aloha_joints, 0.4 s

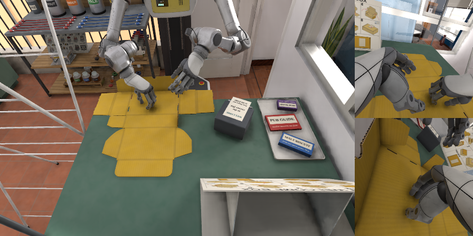R joints 41 22 -24 94 50 -81 -24, 703 -105 19, 12 -5 -99, 43 90 1, 30, tips 15 28 134, 24 73 135, 6 74 135, -11 75 131. L joints 38 26 -28 107 37 -62 69, 708 29 138, 7 -74 -66, -100 -3 -6, 76, tips 11 -5 134, 24 -97 136, 7 -97 135, -11 -98 132. Torso joints 633. Base. Camera 1401 107 690, -66 -7 -75, -3 100 -7
[0.670, 0.446, -0.489, 1.876, 0.650, -1.089, 1.212, 0.73, 0.011, -0.005, 0.134, 0.024, -0.097, 0.136, 0.007, -0.097, 0.135, -0.011, -0.098, 0.132, 0.716, 0.387, -0.419, 1.647, 0.869, -1.418, -0.423, 0.29, 0.015, 0.028, 0.134, 0.024, 0.073, 0.135, 0.006, 0.074, 0.135, -0.011, 0.075, 0.131, 0.633, 0.000, 0.000, 0.000]

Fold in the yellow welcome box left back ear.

[0.665, 0.405, -0.405, 1.683, 0.891, -0.850, 1.088, 1.00, 0.009, 0.010, 0.133, 0.025, -0.112, 0.135, 0.007, -0.113, 0.135, -0.011, -0.113, 0.132, 0.697, 0.390, -0.449, 1.666, 0.810, -1.396, -0.429, 0.31, 0.014, 0.027, 0.134, 0.025, 0.075, 0.136, 0.006, 0.075, 0.135, -0.011, 0.075, 0.131, 0.633, 0.000, 0.000, 0.000]
